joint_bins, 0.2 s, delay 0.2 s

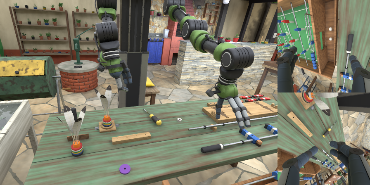R joints 4 25 104 11 -110 -147, 563 -174 295, -28 46 -84, -84 31 45, 29, tips 0 -23 145, 12 23 147, -12 23 147. L joints -5 65 21 -8 -102 1, 803 189 236, 41 10 -91, -91 13 -40, 126, tips 0 75 145, 12 -74 147, -12 -74 147. Torso joints 756. Base. Camera 1215 -296 571, -87 24 -42, 24 97 6

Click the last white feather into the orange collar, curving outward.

done
